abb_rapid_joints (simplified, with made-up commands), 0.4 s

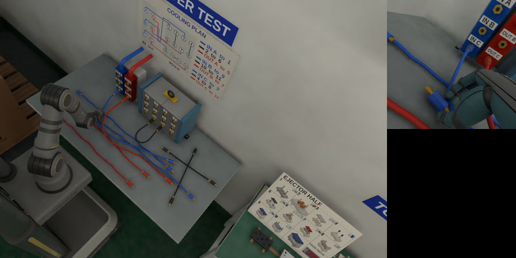R joints -29 37 -6 132 -3 -33 30, 432 176 16, 5 27 -96, 100 7 7, 22, tips 12 23 104, 17 60 106, 3 55 104. Torso joints 574. Base. Camera -60 -570 1392, 50 19 -84, 61 -77 19
MoveAbsJ [-28.7,37.3,-6.4,131.7,-3.1,-32.6,29.5], v10, fine, tool0;
g_MoveTo 21.7;
Set_thumb [11.7,23.2,104.2];
Set_index [16.8,59.6,105.7];
Set_middle [2.9,55.5,104.4];
Set_torso [574.5];
Set_base [0.0,0.0,0.0];

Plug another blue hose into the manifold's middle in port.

MoveAbsJ [-28.8,37.4,-6.4,131.8,-3.0,-32.3,29.5], v10, fine, tool0;
g_MoveTo 19.3;
Set_thumb [12.7,23.2,104.2];
Set_index [18.0,53.6,105.7];
Set_middle [3.5,56.4,104.8];
